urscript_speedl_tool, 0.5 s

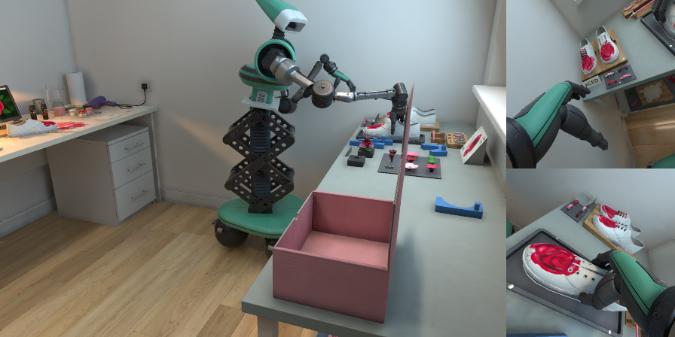R 646 482 1858, -2 100 1, 38 0 93, 52, tips 15 15 124, 21 84 126, 4 82 125, -12 80 121, -28 81 109. L 485 381 2255, 0 100 0, -99 0 10, 96, tips 15 12 123, 21 -106 124, 4 -106 125, -13 -107 122, -28 -104 102. Base. Camera 519, -1 34 94, 100 2 0

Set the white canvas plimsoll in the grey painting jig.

speedl(in_tool([0.000, 0.001, 0.006, 0.00, 0.00, 0.00]), a=5) # right
rq_move(107) # right
set_thumb([-0.002, -0.063, 0.014]) # right
set_index([-0.001, 0.038, 0.004]) # right
set_middle([0.000, 0.024, 0.004]) # right
set_ring([0.001, 0.015, 0.000]) # right
set_little([0.000, 0.004, 0.000]) # right
speedl(in_tool([0.000, 0.000, 0.000, 0.00, 0.00, 0.00]), a=5) # left
rq_move(0) # left
set_thumb([0.000, 0.000, 0.000]) # left
set_index([0.000, 0.000, 0.000]) # left
set_middle([0.000, 0.000, 0.000]) # left
set_ring([0.000, 0.000, 0.000]) # left
set_little([0.000, 0.000, 0.000]) # left
set_base([0.000, 0.000, 0.000])
